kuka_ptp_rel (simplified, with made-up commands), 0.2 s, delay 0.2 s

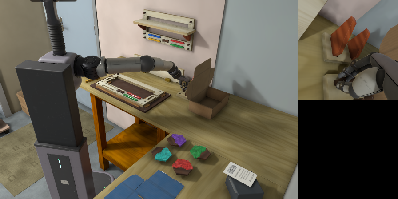R joints 108 76 42 64 -117 -49 82, 445 -640 918, 1 -6 -100, 27 -96 6, 4, tips 12 30 105, 20 46 106, 6 46 105, -8 34 50. Torso joints 826. Base. Camera -1026 -652 1728, 84 14 -53, 17 -98 1

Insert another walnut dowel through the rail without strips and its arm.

PTP_REL {A1 6.26, A2 3.50, A3 1.24, A4 6.01, A5 -3.65, A6 -6.26, A7 -1.76}
GRIP(0.0)
SET_ring({ring_x 0.0, ring_y 1.0, ring_z -1.6})
